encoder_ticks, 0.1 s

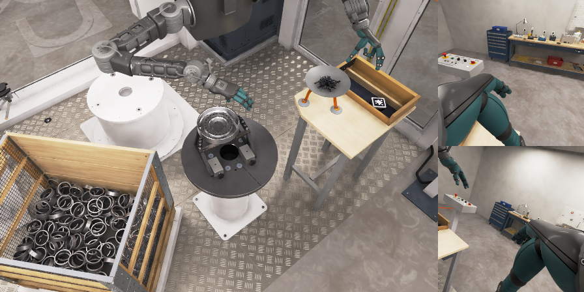R joints 80 81 -84 133 62 -29 43, 484 -172 905, 24 39 -89, 82 41 40, 96, tips 15 -12 123, 21 106 124, 4 106 125, -13 107 122. L joints 79 71 -66 108 62 -66 92, 619 335 973, 34 -47 -81, -77 -64 5, 96, tips 15 13 123, 24 -106 124, 6 -107 125, -10 -40 66. Torso joints 484. Base. Camera 1235 -660 1908, -50 26 -83, 49 87 -3
2960,2965,1093,3563,2750,1714,2536,96,15,-12,123,21,106,124,4,106,125,-13,107,122,2948,2857,1293,3276,2756,1299,3090,96,15,13,123,24,-106,124,6,-107,125,-10,-40,66,484,0,0,2048

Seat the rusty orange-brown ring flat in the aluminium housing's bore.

2960,2968,1093,3564,2754,1715,2532,96,15,-12,123,21,106,124,4,106,125,-13,107,122,2947,2857,1293,3278,2754,1299,3093,96,15,13,123,24,-106,124,6,-108,125,-10,-40,66,484,5,-33,2037
